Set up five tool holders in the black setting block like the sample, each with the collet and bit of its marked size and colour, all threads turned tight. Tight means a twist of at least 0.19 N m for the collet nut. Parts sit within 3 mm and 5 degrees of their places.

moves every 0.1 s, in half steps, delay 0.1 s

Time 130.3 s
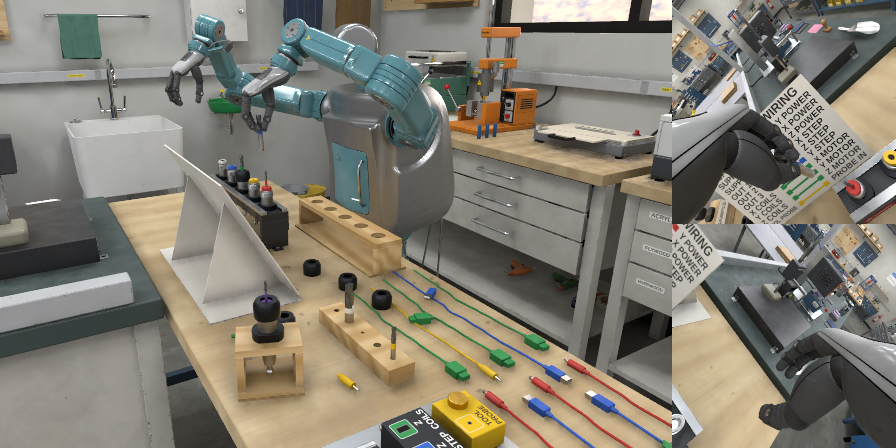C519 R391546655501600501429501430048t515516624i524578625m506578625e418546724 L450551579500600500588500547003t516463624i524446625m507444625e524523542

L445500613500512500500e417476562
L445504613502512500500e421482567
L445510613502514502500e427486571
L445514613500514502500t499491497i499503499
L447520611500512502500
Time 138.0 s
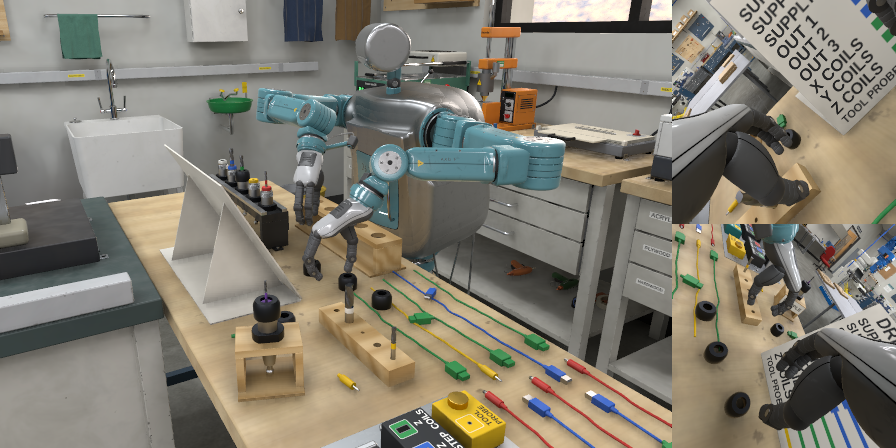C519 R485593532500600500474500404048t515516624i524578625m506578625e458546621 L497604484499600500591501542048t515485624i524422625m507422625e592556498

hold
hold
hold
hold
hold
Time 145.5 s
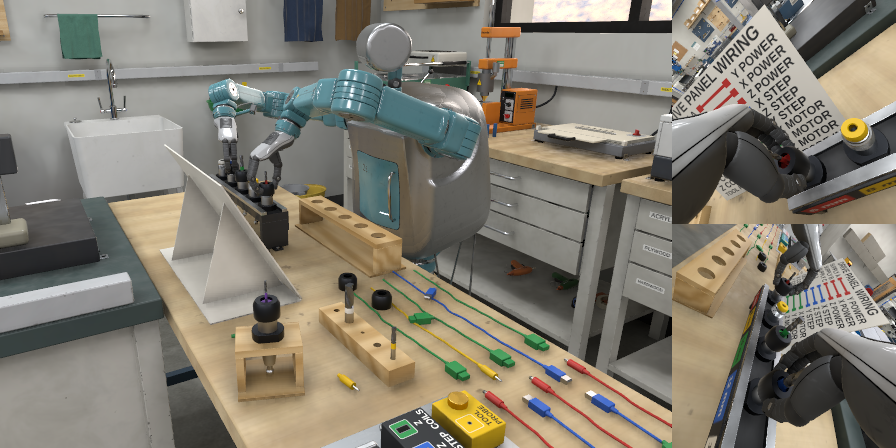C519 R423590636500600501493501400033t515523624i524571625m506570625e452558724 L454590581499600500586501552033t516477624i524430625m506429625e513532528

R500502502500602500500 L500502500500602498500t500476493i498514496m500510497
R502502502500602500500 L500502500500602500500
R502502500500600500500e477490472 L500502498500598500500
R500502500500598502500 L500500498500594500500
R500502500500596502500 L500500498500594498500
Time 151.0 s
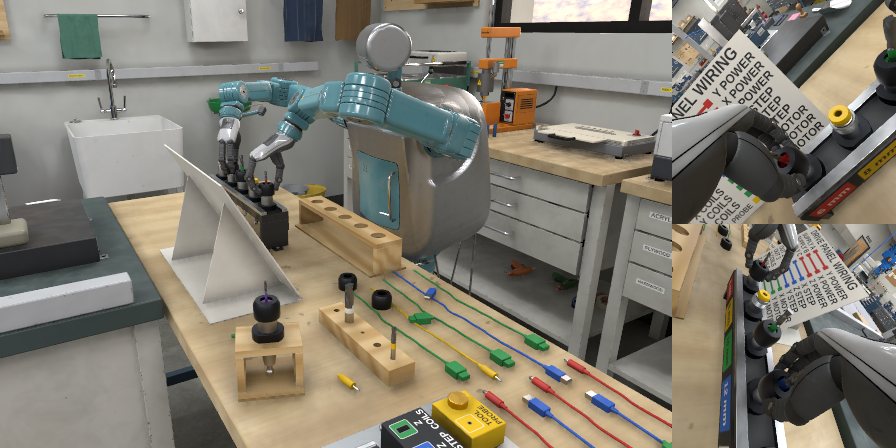C519 R423591636500600501468501405032t515523624i524571625m505570625e455547726 L455591581500600500596500528032t516477624i524429625m506429625e516533523

R500500500500594500500 L500500498502592500500e542532446
R500500500500592500500 L500500498502590500500
R502500500500590502500e472464455 L500500498500590500500
R502500500500590502500 L500500498500590500500
R500500500500590500500 L498500500500588500500
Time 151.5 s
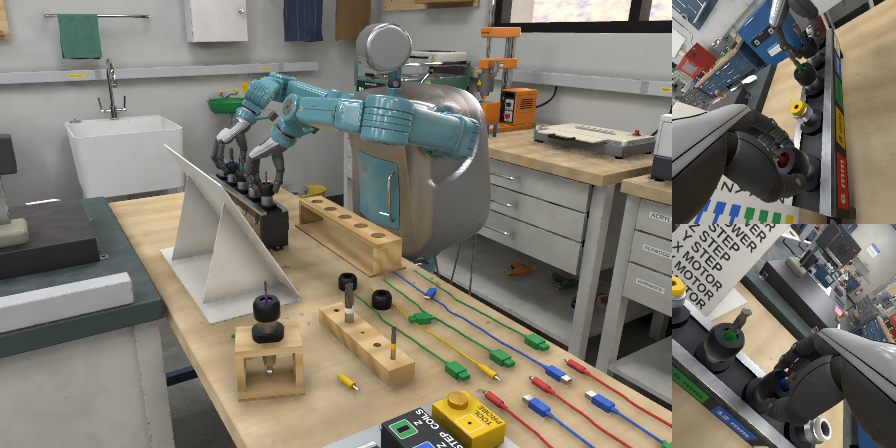C519 R423591636500600500408500461032t515523624i524571625m505570625e450540718 L455591581500600500585500447032t516477624i524429625m506429625e523543513

R500500498500592500500 L498500498500590500500e473570509
R500500498500598500500 L498500498500598500500
R500500498500604500500e472460399 L498500498500604500500
R500502498500606500500e486450398 L498500500500608500500
R500500498500606500500e497446403 L498500500500608500500e434500578
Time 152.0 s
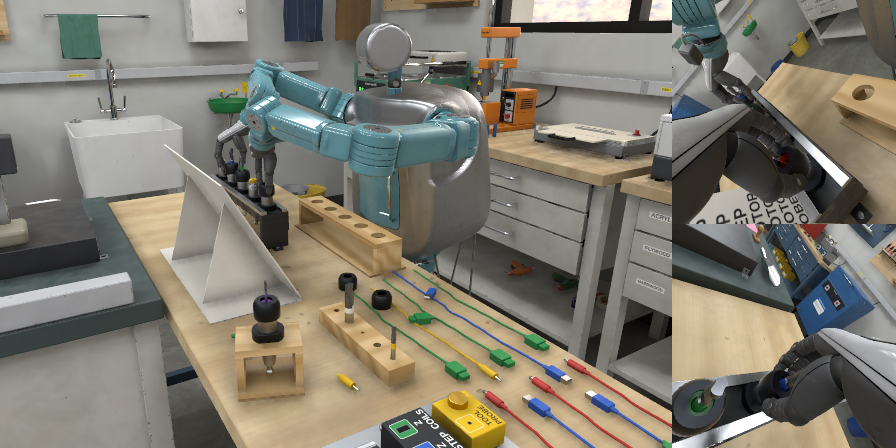C519 R423591636500600500408500538032t515523624i524570625m505570625e442532699 L454591580500600500523500403032t516477624i524429625m506429625e515555518

R500500498500608500500e502460414 L498500500500608502500
R498500498500598500500e505470426 L498500500498598502500
R498500498500560500500 L500500502498560500500
Ri498488497m501488496 Lt499477493
R500500500500504500500
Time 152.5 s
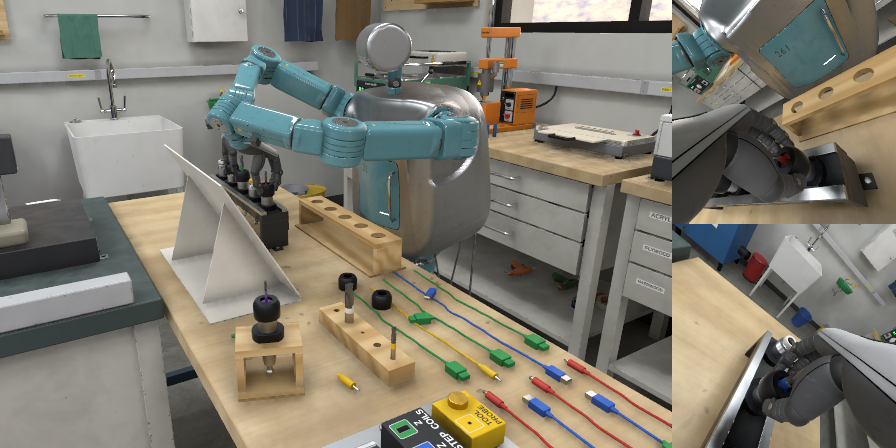C519 R423591636500600501467499594032t515523624i524570625m505570625e443523679 L454591581500600502442501418032t517477624i524430625m506430625e501554538

hold
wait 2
Rt503521494i498489497 Lt500478494i498514497m500509497
Rt501510498i499495499m500494498 Lt500489498i499507499m500505499
R498500500500498500500t500499500i500501500m500500501 Lt500501500i500499500m500500501
Rm500501500 L498500500m500499500
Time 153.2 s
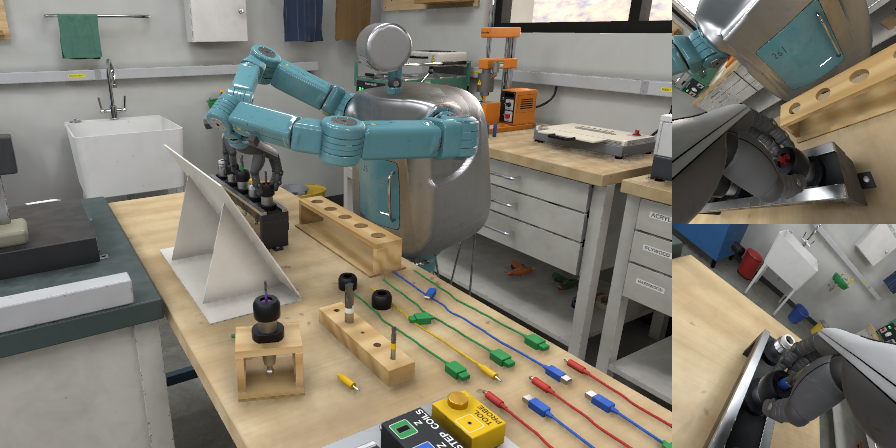C519 R423591636500600501468499595033t515522624i524571625m506570626e443523679 L454591581500600501441501419033t516478624i524430626m506430625e501554538

R498500500500492500500t500499500i500502500m500502500 L498500500500492500500t500501500i500498500m500498500
R500502500500456500500t500499500i500502500m500502499 L498500498500456500500t500501500i500498500m500498499
R502500500498418500500t500497500i500503500m500503500 L500500498500418500500t500503500i500497500m500497500
R502500500500398500500t500496500i500504500m500505500e511498569 L502500498500398500500t499504500i499495500m500496500e562500406
R502500500500394500500 L502500500500394500500t499503500i499497500
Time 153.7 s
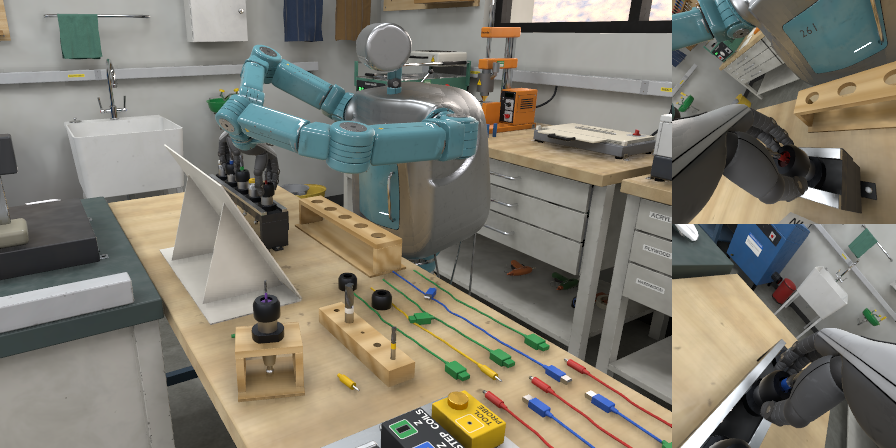C519 R423591636500600500433500574040t515519624i524574625m506574626e443523684 L454591580500600500477500403040t516481624i525426626m506426625e506555530

R502500502500394498500m500502500 L502500500500392500500m501498500
R502500502500396498500t501500500 L502500500502392500500e562462444
R500500502500402500500e520560604 L502498500504400500500e550438465
R500500502500408500500 L502498500502406500500
R498502502500410500500 L500500500502410500500
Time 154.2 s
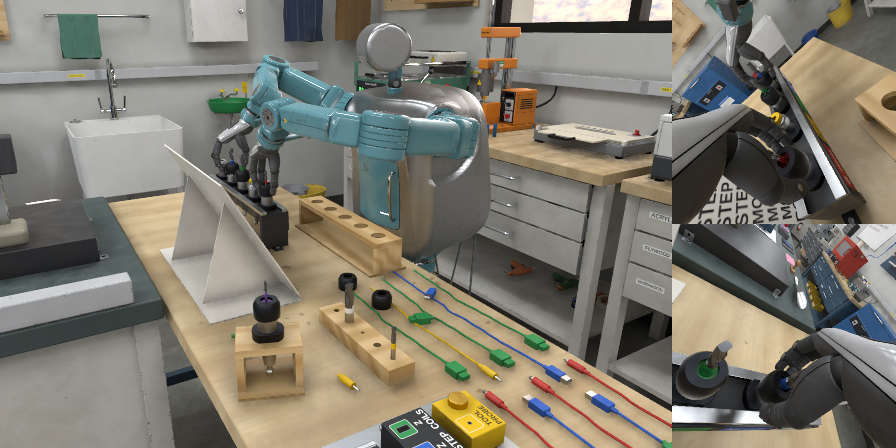C519 R423591636500600501402500481045t515517624i524577625m506577626e449534714 L455591580500600500572499431045t515483624i524423626m507424625e523543513

R500500502498410500500 L500500500502412500500e505458509
R500500502498410498500 L502500500500410500500e484484519
R498500502500410498500 L500500502500408500500
R498502500500408500500 L498498502500406502500
R498500500500408500500 L498498502500406500500
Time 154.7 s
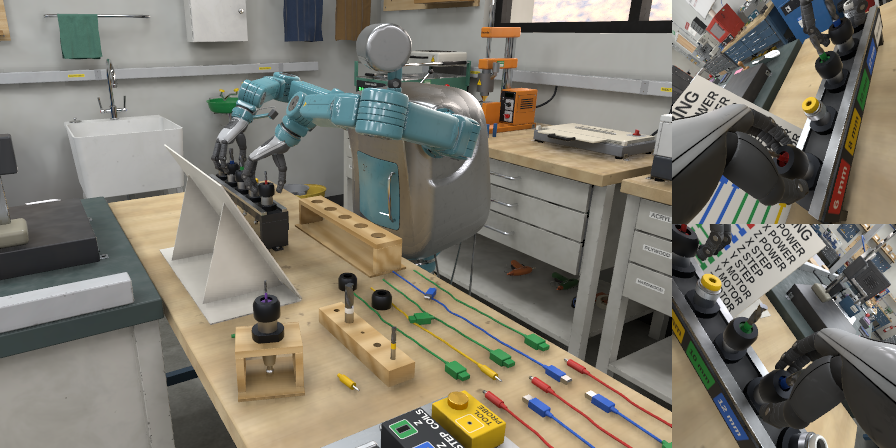C519 R423591636500600501441501419045t515517624i524577625m506577626e455544726 L455591581500600500600500498045t515483624i524423626m507424625e520537517

R498500502500408500500 L500500502500406500500
R498500500500402498500e473506473 L500500500500402500500
R498500500500396498500 L500500500500398498500e453474590
R500502500498394500500 L500500502500394498500
R500500498498392500500t500501500i499499500m500499499 L500500502498392498500t500499500i500501500
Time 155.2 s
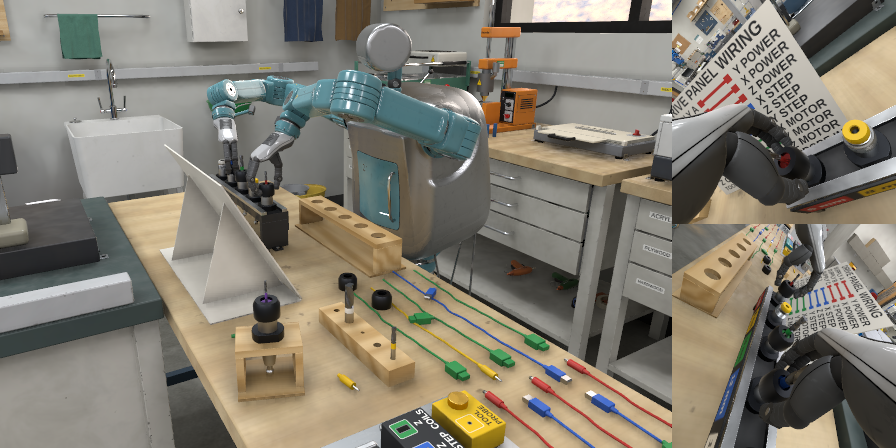C519 R423591637500600500535500406045t515517624i524577625m506577626e448547718 L454591581499600501556499583045t515483624i524423626m507424625e506530540

R500500498500392500500t500505500i499495500m500494499e454486417 L500500500498392498500t500495500i500506500m500505500
R500500498502392500500 L500502500500392498500
R500500498502420500500t500505500i500495500 L500502502500422500500i500506500m500505500
R500500500500464500500t500504500i500501500m501501500 L500500502500464500500t500501500i500506500m500505500
R500500502500492500500t500504499i500498499m500499499 Lt500495499i500504499m500503499
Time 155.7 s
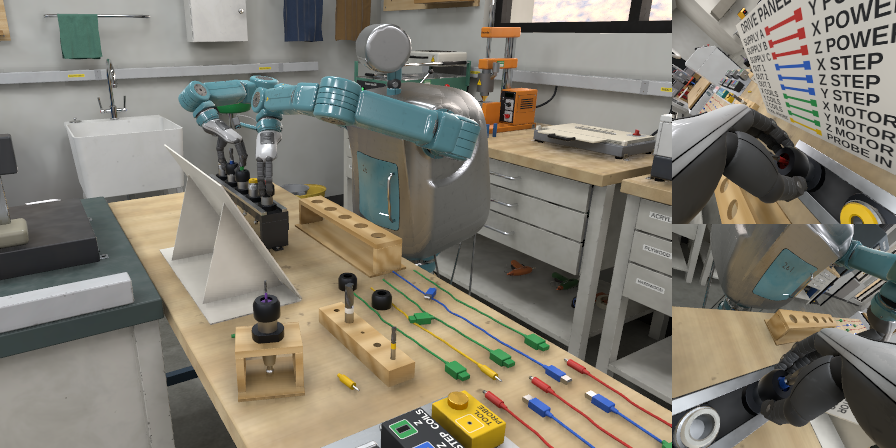C519 R423591636500600500589500455037t516521624i524573626m506572625e440545701 L454591581500600501485499599037t515480624i524428626m507427625e499535553

Rt501514497i499492498m500494498 L502500502t501485497i499507498m499507498
R500500500502526502500t501517496i499490498m500490498 L502502502500528500500t502475494i498511497m499511496
R500500500502570502500e524498559 L502500502500570500500t502475494i498512497m499512496
R500500502500598502500t501516496i499490498 L502500502500598500500t502475493i498514496m500513495e530470443
R500500502500608500500t502519495i499489498m499490497 L502500500500608500500m500513496e539468430
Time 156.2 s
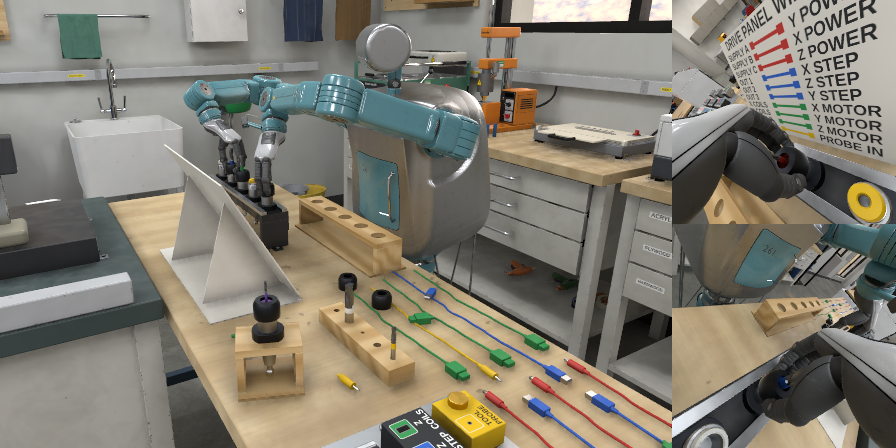C519 R423591636499600501564501424034t515523624i524572625m507572625e444545710 L454591581500600501525499597033t516477624i524429625m506429625e502532547

R500500502500608500500t503522494i499488498m499489497 L502500500500610500500t501476493i499515496
R500500502498608500500t503524493i498487497m499488496 L502500500500608500500t500476493e549492414
R500500500498606502500 L502500498500604500500
R502500500498600502500 L502500498500600500500
R502500500500594500500 L500500498500596502500e550526425
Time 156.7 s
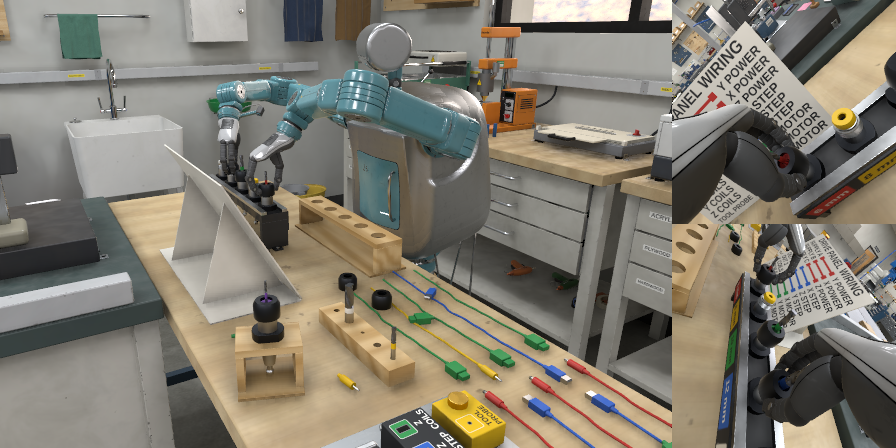C519 R423591636500600501483501401033t515523624i524571625m506571625e453547724 L454591581500600500590500543033t516477624i525430625m506429625e512530530

R500500500500594500500 L500500498502594502500
R500500500500594500500e491482487 L500500498500594500500
R500500500500592500500 L500500498500594500500
R500500498500590500500e470460453 L500500498502592500500
R500500498500590500500 L500500498502590500500
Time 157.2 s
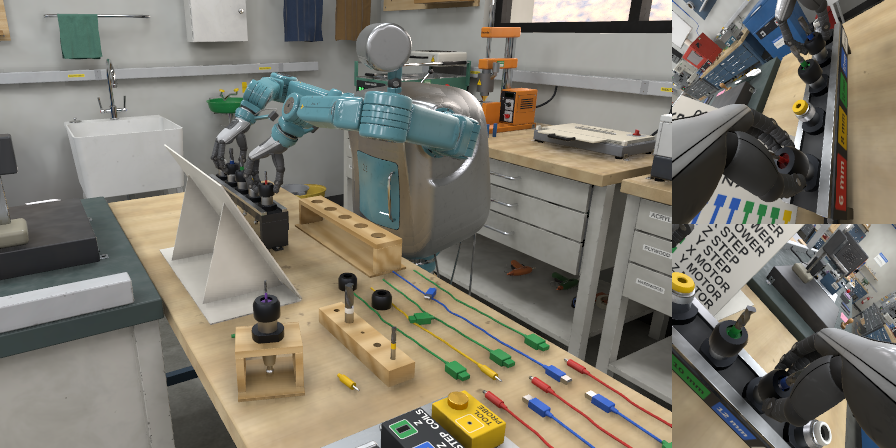C519 R423591636500600501411501455033t515523624i523571625m506571625e451542721 L455591581501600500588499453032t515477624i525430625m506429625e523540514

R500500498500590502500 L498500498502590502500e492542495
R500500498500592500500 L498500498502592502500
R500500498500600500500e465458402 L498500498500598500500
R498500498500606500500 L496502498500604500500
R498500498500606500500e484458398 L496500500500608500500i498513497e437526564
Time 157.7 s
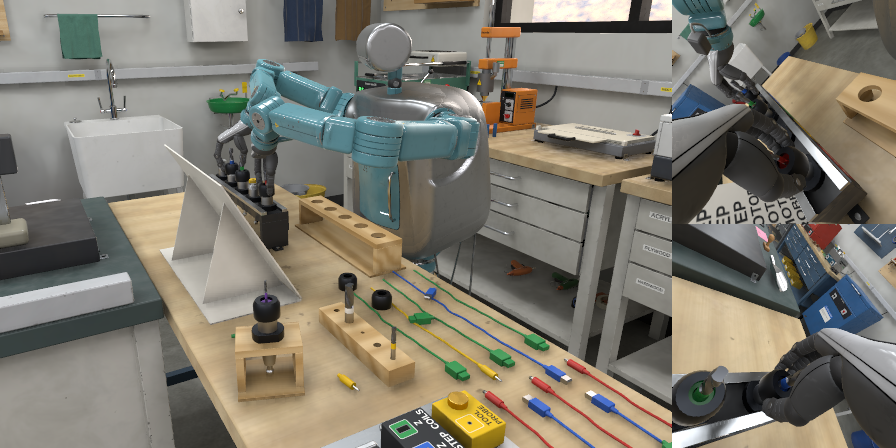C519 R423591636500600500405500531033t515523624i523571625m506571625e444533703 L455591580500600500530500405032t515477624i525430625m506429625e518550515

R498502500500606500500e497452405 L498500500500608500500
R498500500500608500500e505456412 L498500500500608500500
R498500500500596500500e507468428 L498500502500594500500
R498500500500556500500 L498500502500554500500t501477494
R500500500500520500500
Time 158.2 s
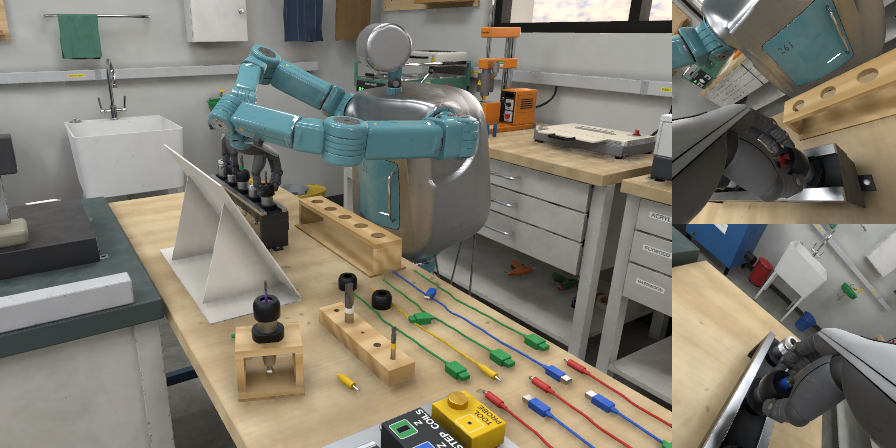C519 R423591636499600500467499594033t514523624i523571625m505571625e443523679 L454591580500600501442501419033t516477624i525430626m506429625e501553538

R500500500 L498500502498504500500
Rt504524493 Lt500478494m500512496
Rt503517496i499492498m501493498 Li498512497
Ri499491498 Lm500511496
Rt503519495m500492497 Lt500478494m499511496
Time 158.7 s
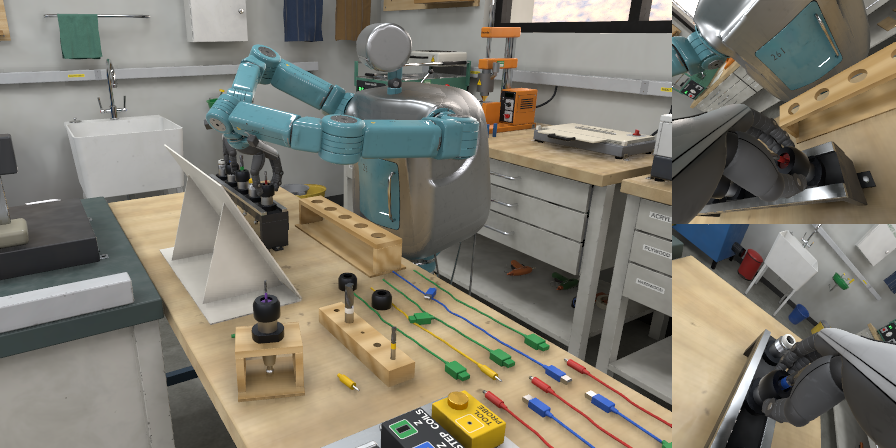C519 R423591636499600500468500595034t515523624i523571625m506571625e443523679 L454591580500600501440501420033t516477624i524430626m507429625e501553539

R498500502t503517496m500492498
hold
Rt503518496
Rt503521495i499490498m500491497
Rt503524493i499488497m500490496
Rt503523494i499489498m500490497 Lt500480494i498511497m500510496
Rt501510498i499495499m500496499 L498500500500498500500t500491498i499505499m500505499
Rt500499500i500501500m500501500 Lt500501500i500499500m500499500
R498500500500498500500t500499500m500501500 Lt500501500
R498500500500496498500t500499500i500502500m500502500 L498500500498496500500t500501500i500498500m500498500
R498500500500468498500t500499500i500503500m500502500e505494515 L498500500498466500500t500502500i500498500m500498500
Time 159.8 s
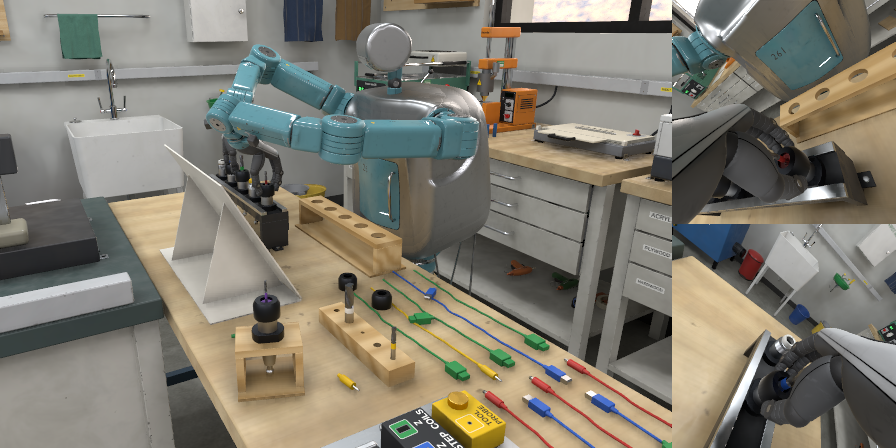C519 R423591636500600500467500595037t515520624i524572625m506572625e443523679 L454591580500600501441501419037t516479624i525428626m507427626e501553538

R500502502500428500500t500497500i500504500m500504500 L500502500500428500500t500504500i500496500m500496500
R502500500500402500500t501496500i500502500e512494563 L502500498500402500500t499504500i500495500m500496500e559502407
R502498500500396500500 L502500498500394500500i499496499
R502500502500394500500t500498500i500501500 L502500500502392500500i499498500m500499500e568478424
R502502500498394498500t499500500m500501500e513548608 L502500502502392500500i499500500
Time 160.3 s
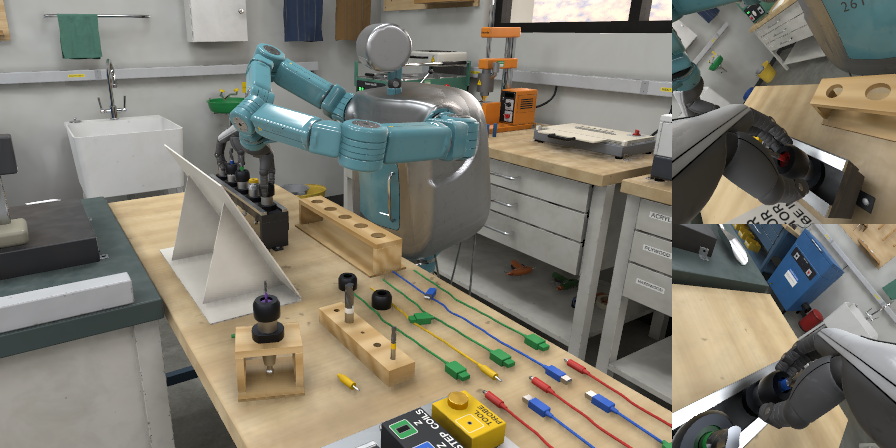C519 R423591636500600501413500548045t516516624i524575625m506576625e445522691 L454591580500600499510499401046t516483624i524423625m507423626e512553522

R502500502500400498500 L502498502504398500500i500501500e554442461
R500500504500408500500t500501500 L502498502504406500500
R500500502498414500500 L502498500502412500500e526426501
R500500500498414500500e529566573 L502500500500414500500
R498500502500414500500 L500500502500414500500e494462520
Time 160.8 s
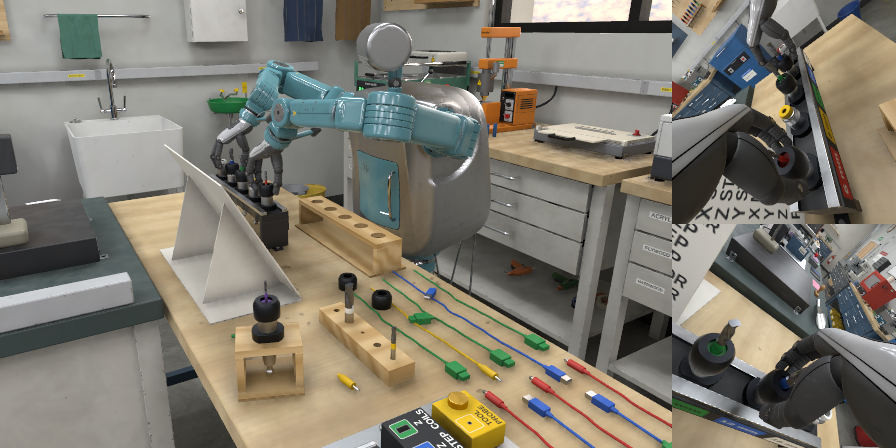C519 R423591636500600500410500456045t515517624i524576625m506577625e452538720 L455591580500600500587500451046t515484624i524423625m507423626e524534515

R498502502500414500500 L500500502502412500500e478494522
R498500500500410500500 L498500500502408500500
R498500502500408500500 L500500500500406500500
R498500502500406498500 L500498502500406500500
R498500500500406498500 L498500502500406500500
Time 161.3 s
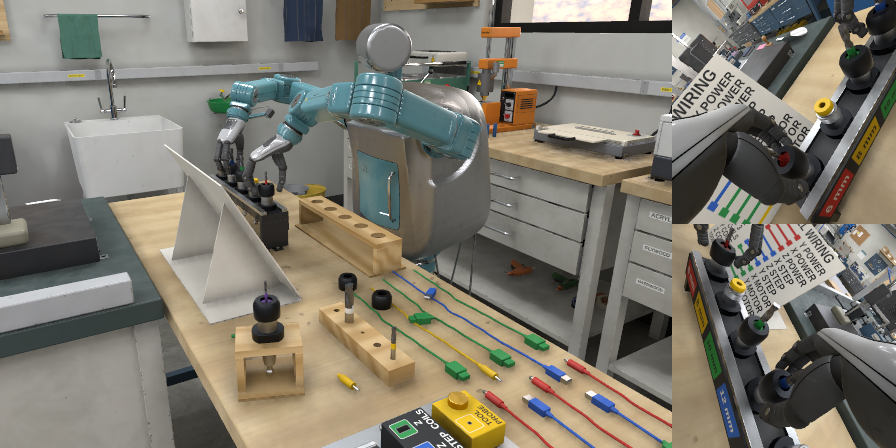C519 R423591637500600501471501404045t515517624i524576625m506577625e455546726 L455591581500600501595500532046t515484624i524423625m507423626e515530526

R498500500500400500500 L498500500500400500500e452480584
R498500500498394500500 L500500500498394498500
R500500500498392500500 L500500502498392498500e450516583
R500502498500392500500t500504500i500497500m500497500 L500502502500392498500t500497500i500503500m500504499
R500500498500392500500t500505500i500491500m500491500 L500502500500394498500t500491500i500509500m500506499
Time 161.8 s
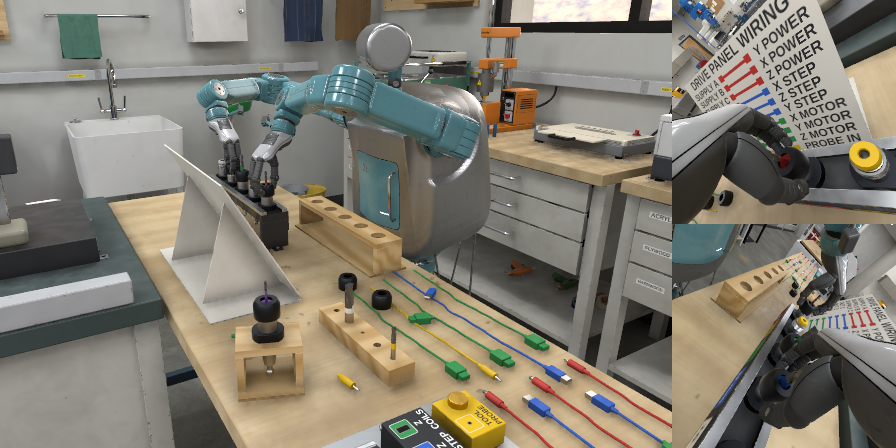C519 R422591637500600500553500415045t515517624i524577625m506577625e447545716 L454591581499600501538499592046t515484624i524423625m507423626e505529543

R500500498500402500500t500505500i500495500m500495500 L500500502500404500500t500490500i500505500
R500500500502442500500t500505500i500501500m501500500 L502500502498442500500t500496500i500505500m500505500
R500502502502480500500t500504500m500502500 Lt500497499m500502499
Rt500504500 L502500502500498500500t502487497i499508498m499507498
R500500502502510502500t500504499i500496499m500496499 L500502502500510500500t502482496i498509498m499508498
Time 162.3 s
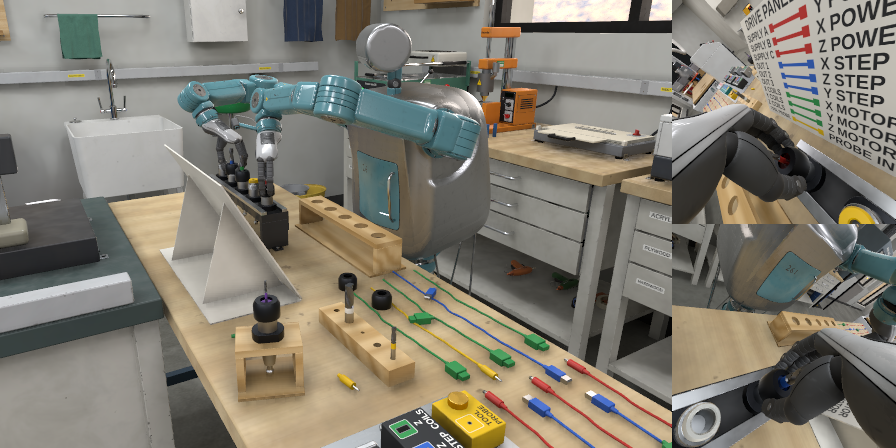C519 R423591636500600500590500456037t515523625i524575625m506574626e440544700 L454591581499600500484500599035t515478624i524429626m507428625e499534554

R500500500502548502500t501511497i499493499m500492498 L500502500500548500500t502482496i498510498m499509498
R500500502500586500500t502517495i499489498m500489497e531502573 L500500500500586500500t502484496m500507498
R500500502498604500500t503518495 L502500500500604500500t502481495i499510497m500508497
R502500502500608500500t503520494i499489498m499489496 L502500500500606500500t501478494i499512497m500509497
R502500502500608500500t504522494i498488498m499488496 L500500500500606500500t501476493i498513497m500510497
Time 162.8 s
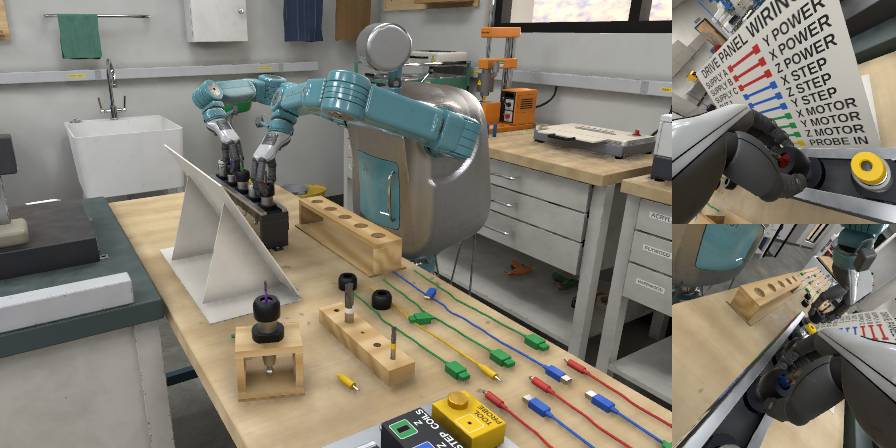C519 R422591637500600501548501412033t514525624i524573625m507572625e445545712 L454591581500600500544500590033t516477624i524429625m506429625e503531545

R502500500498608502500t504523493i498487497m499487496e546506561 L500500500500606500500i498513497e548502418
R502500500498602502500 L500500500500600500500
R500500500498596500500m500488496 L500500498500596500500
R500500498498594500500 L500500498502594500500e549526432
R500500498500594502500 L500502498500592500500
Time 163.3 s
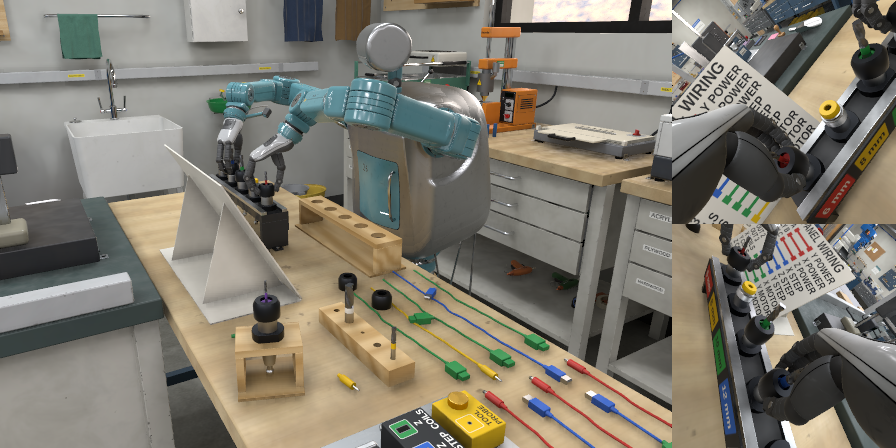C519 R423591637500600501458501409033t515525624i524573625m506571625e455547726 L455591581500600500598500518032t516476624i524429625m505429625e515533524

R500500498500594500500 L500502498500590500500
R500500498498592500500e476466461 L500502498500590498500
R500500498498590502500 L500500500500590500500
R498500498500590502500 L498500500500590500500
R498500498500590500500e464450416 L498500500500590500500e480568504
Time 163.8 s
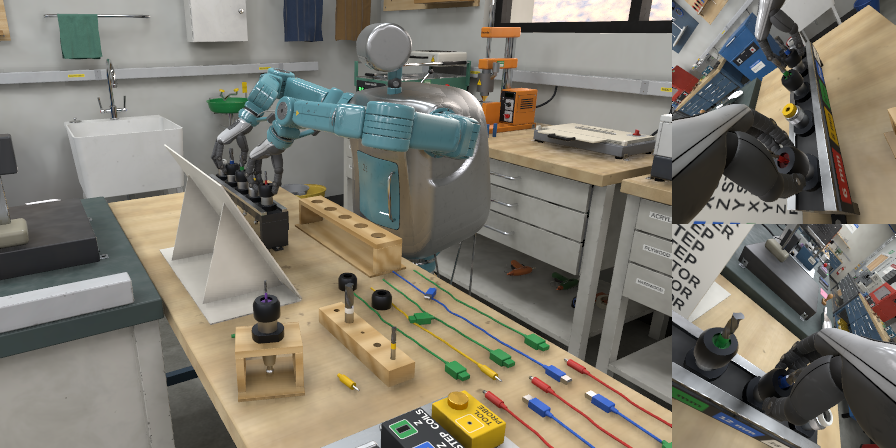C519 R423591637500600500405500470033t515524624i524572625m506571625e451541720 L455591581500600500580500439032t515476624i524429625m505429625e523542513

R498500498500594500500 L498502500500596500500
R498500498502602500500 L498502498500602500500
R496500498502608500500e474466395 L498500500500606500500t500477493
R496500500502608500500e488460400 L498502500500608502500e437506570
R496500500502608500500e497462407 L498502500498610502500
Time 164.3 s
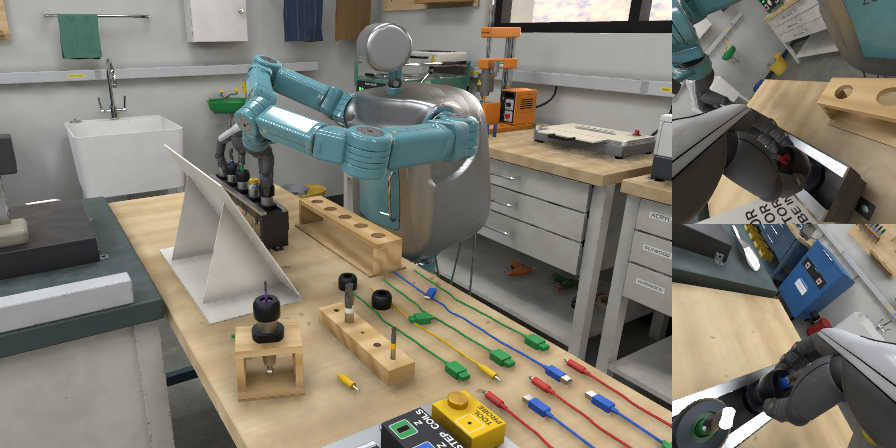C519 R423592636500600500418500557033t514524624i524572625m506570625e442530695 L454591580500600501501501400032t516476624i524429625m505429625e513556520

R498500500502608500500e502470422 L498500502498608502500
R498500500500578500500 L498500502498576500500
R498498500500536500500 L500500502498534500500
hold
Rt505526492i499490498m500490497
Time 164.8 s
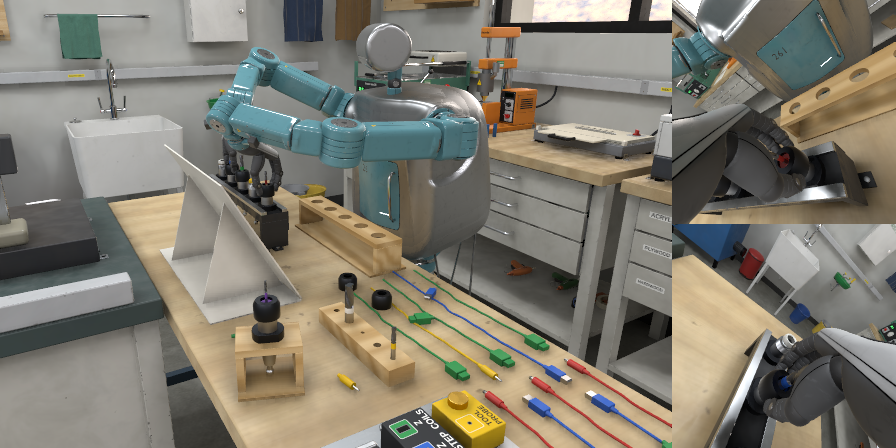C519 R423591636500600500468500595033t514524624i524572625m506571625e442524680 L454591580500600502441502419032t515476624i524429625m505429625e501554538

R498500502t504523493i499491498m500491497 Lt500479494i498512497
Rt502511498i499496499m500496499 Lt500491498i499505499m500504499
Rt500499500i499500500m500500499 Lt500501500i500499500m500499500
R498500502500498500500t500499500i500501500m500501500
R498500502500496500500t500499500i500502500m500502500 L498500500496498500500t500501500i500498500m500498500
R500500500500468498500t501499500i501503500m500502500 L498500500498468500500t500501500i500498500m500498500
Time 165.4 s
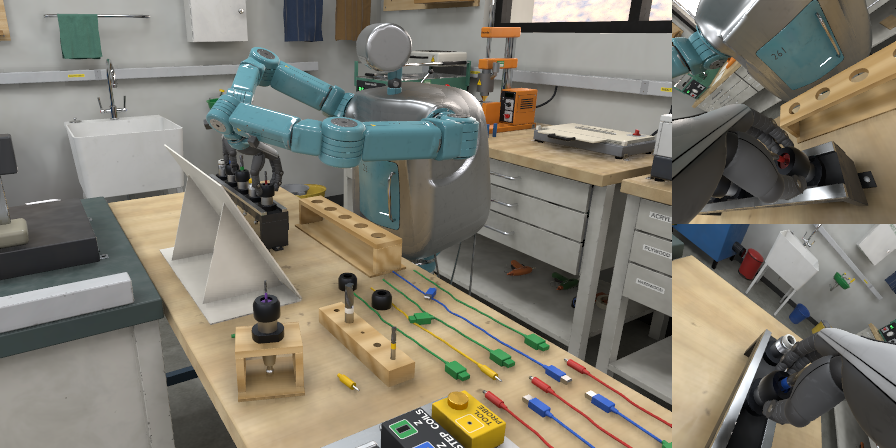C519 R423591636499600500468500595036t513521624i523572625m506572625e442524680 L454591581500600502441501419036t515479624i524428625m505428625e501554538

R500502500500428498500t501498500i500504500m500504500e508490537 L500502500498426500500t500503500i500496500m500496500e541506428
R502500500500402498500t501498500i500502500m500503500 L502500498500402500500t500505500i500496500
R504498502500396500500i500499500 L502498498500394500500t500503500m501498500e569494410
R502500502500394500500t500498500i500499500 L500500500502392500500i500499500m501499500
R500502502500394500500t501498500e522530603 L500500500502392500500
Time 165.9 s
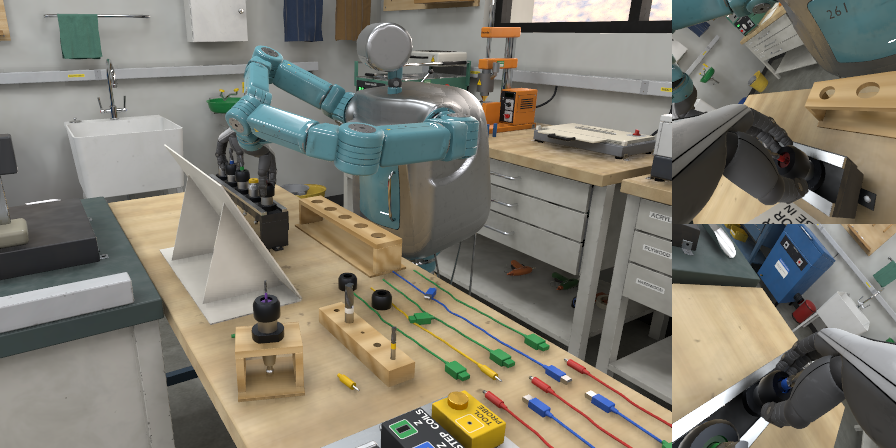C519 R423591636500600500418500557043t514518624i523576625m506576625e444524692 L454591580500600499501499400045t515483624i524423626m506424625e511554522

R502500500500398500500t501499500i500501500m500501500 L502500500502398500500e552444459
R502500500500406500500e525564597 L502498502502404500500
R500500502500410498500 L502498500502408500500
R498500502500412498500i500501500 L502500500502412500500
R498500502498412500500 L502500500502412502500e490480515
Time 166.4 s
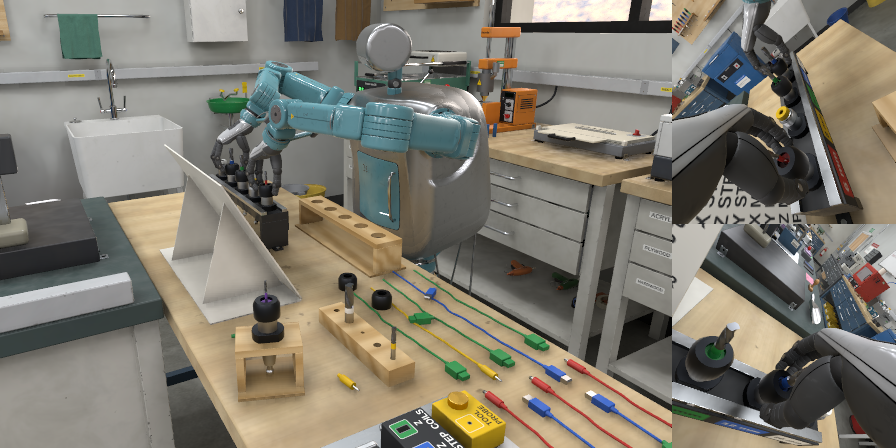C519 R423592636500600501405500470045t515517624i524576625m506577625e450537717 L455592580500600500580499440045t515483624i524423626m506423625e523541513

R500500502498410500500 L500500502500408500500
R498502502500408498500 L498498502500406500500
R496500502500406498500 L498498502500406500500
R498500500500406500500 L500500502500406500500
R498500500500406500500 L498500500500404500500
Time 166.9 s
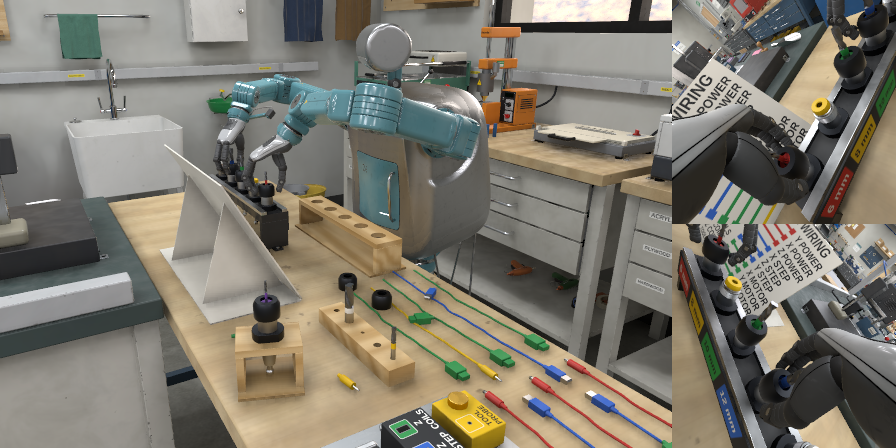C519 R423591637500600501466501406045t515517624i524576625m506577625e455546726 L455591581500600501596500527045t515483624i524423626m506423625e514533525

R498500500500400500500e466504460 L500500500500398500500e450480583
R498500500500394500500 L500502500500394498500
R500502500498392500500 L500500502498392498500
R500500498500392500500t500505500i500497500m500496500 L500502502500392498500t500495500i500505500m500504500
R500500498500392500500i500491500m500491500e455486409 L500500502500392498500m500510500
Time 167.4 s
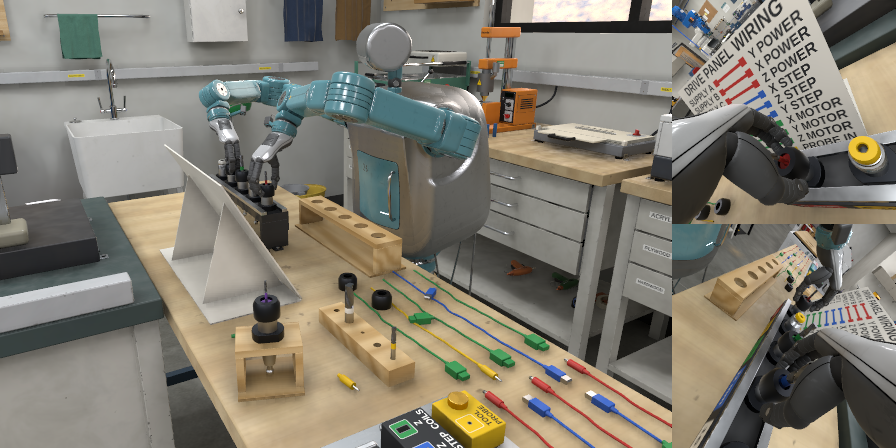C519 R422591637500600500548500412045t515517624i524577625m506577625e446547715 L454591581499600501544500590045t515483624i524423626m506423625e504532542

R500500498500408500500t500505500i500491500m500494500 L502500500500410498500i500506500m500505500e474520560
R500500500502450500500t500504500i500502500m500501500 L502500500498452500500t500496500i500506500m500499500
Rt500501500i500499500m500499500 L500500502498486500500t500499500i500502500m500502499
R498500502502498500500t501511498i499494499m500494498 Lt502488498i499505499m500507498
R498500500500516500500t502519495i499488498m500487496 L500502502500516500500t502481496i498509498m500511497
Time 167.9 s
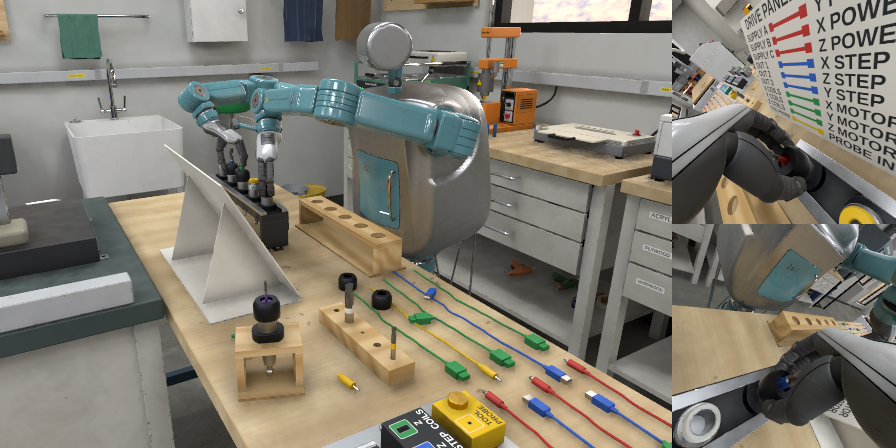C519 R423591636500600500590500456037t515522624i524573625m506574626e439545700 L454591581500600500483500599036t514479624i524428626m506428625e499536554

R500502502500556502500 L500502500500556500500
R500500502500592502500t501518495 L500500502500592500500t502481495i499511497m499511497
R500500502500606500500t502520494i498489497m500487496 L500500500500606500500t502478494i499512497m499512497e539462433
R500500502500608500500t503523493i498488497m500486495 L500500500502608500500t502476493i499514496m500513496
R500500502500608502500 L500500500500606500500t502475493m500513496e546486422
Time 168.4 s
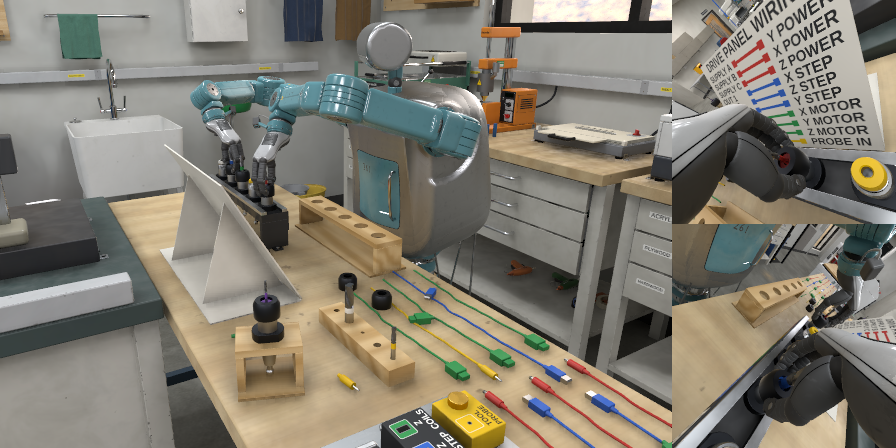C519 R423592636500600501553501415033t515524624i524571625m506572625e445546713 L454591581500600500539500592033t515478624i524429625m506430625e504531544

R500500502498608502500e547506557 L500502500500604500500
R500500502498602500500 L500500502500598500500
R500500500498596500500 L500500500502594500500
R500500500500594500500 L502502500502594500500
R500500500500594502500 L502502500500594500500e544528444
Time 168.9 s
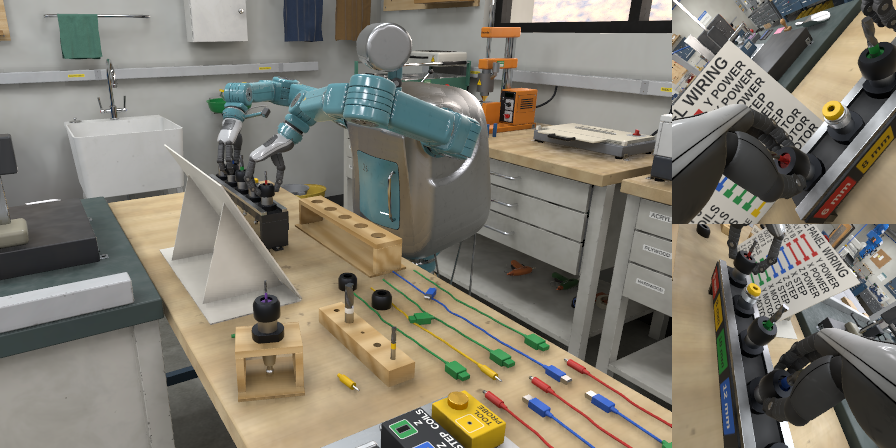C519 R423592636500600501463501407033t515524624i524571625m506572625e455548726 L454591581500600500597500523033t515478624i524430625m506430625e516533523

R500500500500592502500 L500502500500592500500
R500502500498592502500e474466459 L500502500500590500500
R498502500498590500500 L500502500500588498500
R498502500500590500500 L500504500500588498500
R498502500500590500500e462454416 L500504500500590500500e481546504
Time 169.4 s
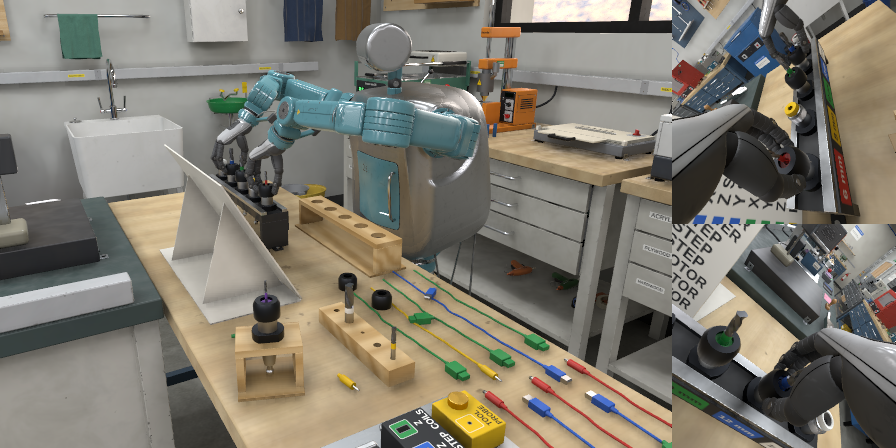C519 R423592636500600500406500465033t515524624i524571625m506571625e450541719 L454591581500600500582500443033t515477624i524429625m506430625e523541513

R498504500500596500500 L500504500500596500500
R498504500500604500500 L500504500500604500500
R498504500502608500500e476466397 L500504500500608500500
R500504500502608500500m499488497e494448401 L500504500498610500500
R500502502500608500500e503454412 L500504500498610500500t499476493m500511496
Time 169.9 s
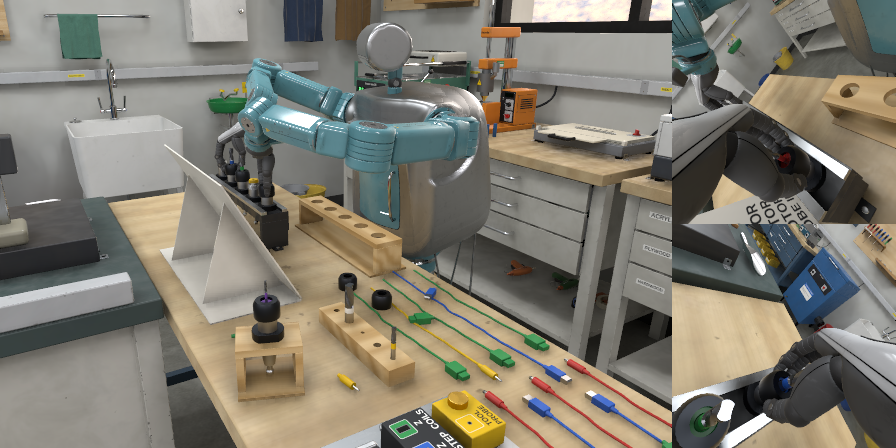C519 R423592636500600500415500552033t513523624i524569625m507571625e441531694 L454591580499600501507501400032t517477624i524429625m506431625e513553520

R500502502500604498500t508525493e507462424 L502504500498604500500
R500502502500570498500 L502502500498570498500t493478493
R498502498500530500500t514524494m500489496 L502502498496530498500
Lt490477493
Rt517522495m500492497
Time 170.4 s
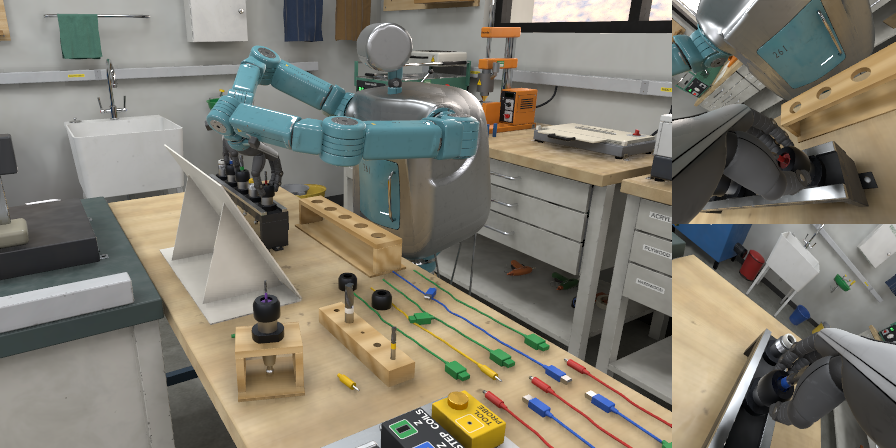C519 R423592636500600501468499595030t506524623i525569625m506568625e442524679 L454592581500600502442501419031t523477624i524430625m505431625e501554538

R496502498498498500500t512518496i498492498m500493497 L498502500498500500500t496482495i499510498m501509497
R496500500500480500500t505507499i499497499m500497499 L498500500500484500500t497493499i500504499m501504499
R496500502500460500500t499500500i500501500m500501500 L498498500500466500500t500501500i500499500m500499500
R498500500500450500500t499499500 L500498498500460500500t500501500e522498458
R498502500500452498500t498499499i500502500m500502500 L500500500500462500500t501501500i499498500m499499500
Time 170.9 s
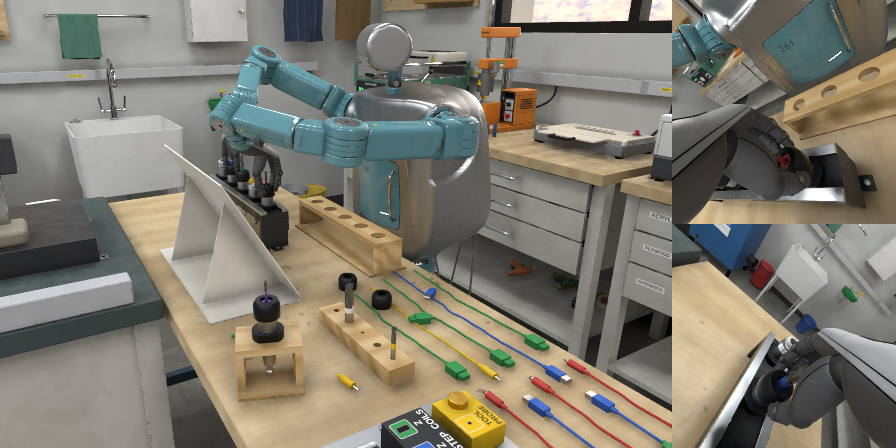C519 R423592637499600501454498589033t508522623i525570625m506569625e443523681 L454592581500600501452500412033t521478624i525429625m506429625e503554534

R500502500500462498500t499499499i500503500m500502500 L500500500500468500500t501502500i500498500m499499500
R500500500500474500500t500496500i500505500m500506500e506492519 L500500500500474500500t500505500i500495500m500495500
R500500500498486500500t505493500i500507500m500508500 L500500500500456500500t497508500i500492500m501491499
Rt507494501i499505500 L500500498500436500500t493498500i500502500m502502500
Rt507497501i499503500m501504500 L500500498502450500500t494494500e532492461
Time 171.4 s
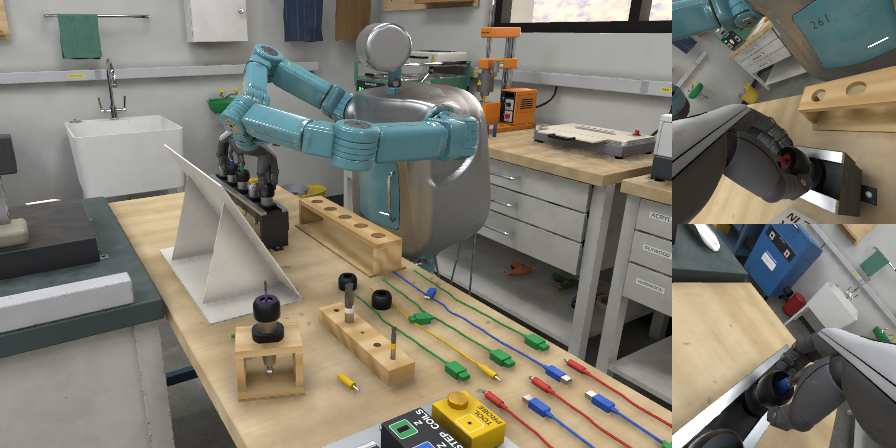C519 R423592637499600501430499571046t509516623i525577625m506576625e444522687 L454592581500600500491500400047t521484624i524422625m505422625e511554522

L500500500502478500500t496494500i500511500m501511500
Lt499495500i500505500m500506500
R500500500t501500500 Lt499499500i499500500m500501499
Rt501500500 Lt500489498i499502499m499503498
Lt501479495i499507498m499508497
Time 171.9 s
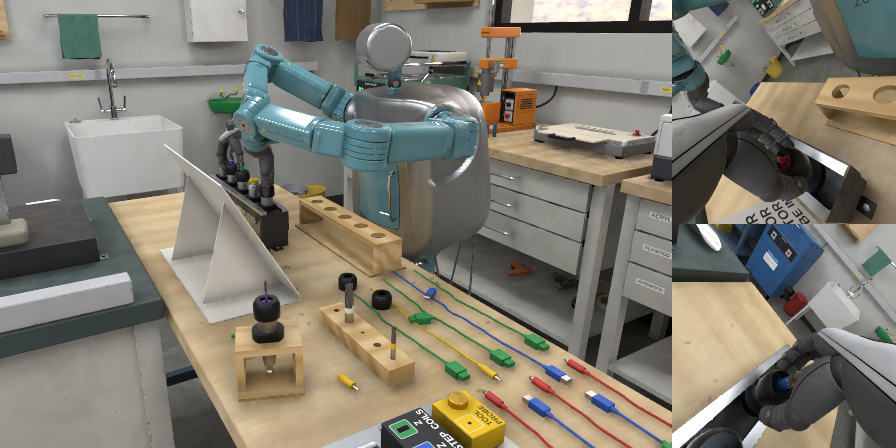C519 R423592637499600501430499571050t514514624i524579625m507579625e444522687 L454591581500600500507500400036t515480625i524429625m507428626e513553520

Lt502473492i499512497m499513496
hold
Li498513497m500514495
L500498500500502500500
hold
L498500500500500500500
hold
